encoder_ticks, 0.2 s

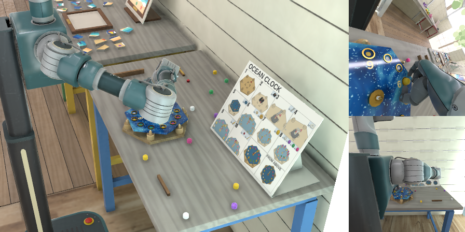R joints 70 43 -90 109 103 -56 -80, 412 -2 43, 20 16 -97, -63 77 -1, 18, tips 17 24 107, 17 70 108, 7 43 74, -10 40 66, -22 40 59. Torso joints 740. Base. Camera -107 -1538 1049, 32 77 -55, 93 -38 0
2842,2541,1023,3284,3221,1416,1140,18,17,24,107,17,70,108,7,43,74,-10,40,66,-22,40,59,740,0,0,2048

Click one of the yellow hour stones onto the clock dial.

2864,2496,1016,3230,3264,1340,1175,18,17,24,107,16,71,108,7,43,74,-10,40,66,-22,40,59,740,0,0,2048
